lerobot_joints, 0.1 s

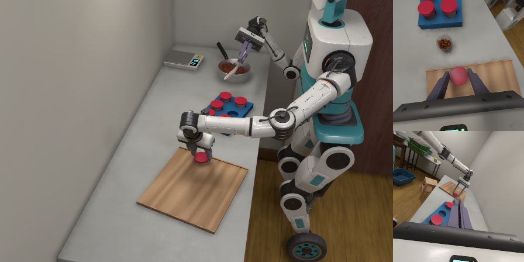R joints 13 8 13 126 -95 98 116, 401 -80 225, 23 94 -24, 91 -12 39, 3. L joints 69 47 -66 53 -83 95 -105, 527 359 38, -13 -40 -91, -95 32 0, 57. Torso joints 360. Base. Camera 422 1508 1091, 9 -77 -63, -99 -12 1
{"right_j1.pos": 12.8, "right_j2.pos": 7.9, "right_j3.pos": 13.2, "right_j4.pos": 126.0, "right_j5.pos": -95.2, "right_j6.pos": 97.6, "right_j7.pos": 115.8, "right_grip.pos": 3, "left_j1.pos": 68.5, "left_j2.pos": 47.3, "left_j3.pos": -65.5, "left_j4.pos": 52.6, "left_j5.pos": -82.5, "left_j6.pos": 94.5, "left_j7.pos": -105.4, "left_grip.pos": 45, "t1.pos": 359.8, "forward.pos": 0.0, "left.pos": 0.0, "turn_left.pos": 0.0}

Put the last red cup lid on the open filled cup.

{"right_j1.pos": 12.7, "right_j2.pos": 7.9, "right_j3.pos": 13.2, "right_j4.pos": 126.0, "right_j5.pos": -95.2, "right_j6.pos": 97.6, "right_j7.pos": 115.8, "right_grip.pos": 0, "left_j1.pos": 70.9, "left_j2.pos": 49.1, "left_j3.pos": -64.7, "left_j4.pos": 56.3, "left_j5.pos": -81.8, "left_j6.pos": 97.0, "left_j7.pos": -100.9, "left_grip.pos": 43, "t1.pos": 359.8, "forward.pos": 0.0, "left.pos": 0.0, "turn_left.pos": 0.0}
